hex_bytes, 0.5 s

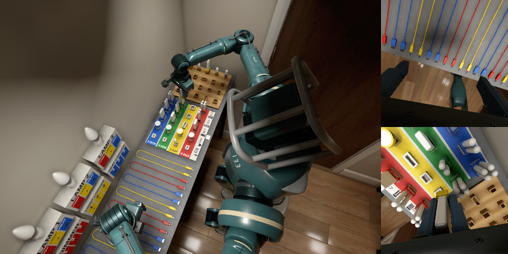R -69 883 674, 0 100 0, -69 0 73, 17. L -215 812 68, 0 100 0, 27 0 96, 110. Base. Camera 1045, -3 87 48, 100 4 0

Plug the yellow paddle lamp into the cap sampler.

AD053B93B80080C38DFFF800800800800800800000800800800
